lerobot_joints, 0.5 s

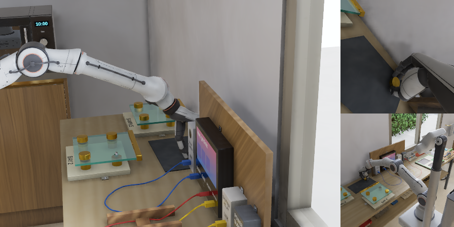R joints -1 60 55 -7 32 -26, 911 28 28, 4 -17 -98, 96 26 0, 32, tips 21 38 177, 33 90 178, 9 92 178, -14 57 88, -30 57 78. Torso joints 510. Base. Camera 554 -1736 829, 14 93 -34, 99 -16 -3
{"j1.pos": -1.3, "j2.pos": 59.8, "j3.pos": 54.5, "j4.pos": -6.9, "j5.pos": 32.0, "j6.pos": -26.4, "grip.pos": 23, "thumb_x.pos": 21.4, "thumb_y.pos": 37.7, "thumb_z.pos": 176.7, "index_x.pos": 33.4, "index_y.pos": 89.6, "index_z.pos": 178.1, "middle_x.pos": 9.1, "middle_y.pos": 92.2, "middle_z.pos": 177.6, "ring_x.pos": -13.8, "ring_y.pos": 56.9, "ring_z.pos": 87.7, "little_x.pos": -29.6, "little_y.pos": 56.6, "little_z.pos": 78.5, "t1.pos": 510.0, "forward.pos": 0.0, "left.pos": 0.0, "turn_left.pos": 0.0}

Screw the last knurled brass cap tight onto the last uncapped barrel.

{"j1.pos": -2.8, "j2.pos": 59.6, "j3.pos": 54.9, "j4.pos": -9.0, "j5.pos": 31.9, "j6.pos": -23.4, "grip.pos": 12, "thumb_x.pos": 23.0, "thumb_y.pos": 52.8, "thumb_z.pos": 172.6, "index_x.pos": 32.5, "index_y.pos": 83.3, "index_z.pos": 176.0, "middle_x.pos": 9.0, "middle_y.pos": 87.0, "middle_z.pos": 175.8, "ring_x.pos": -14.2, "ring_y.pos": 58.3, "ring_z.pos": 81.4, "little_x.pos": -30.1, "little_y.pos": 58.5, "little_z.pos": 73.2, "t1.pos": 509.9, "forward.pos": 0.0, "left.pos": 0.1, "turn_left.pos": 0.0}
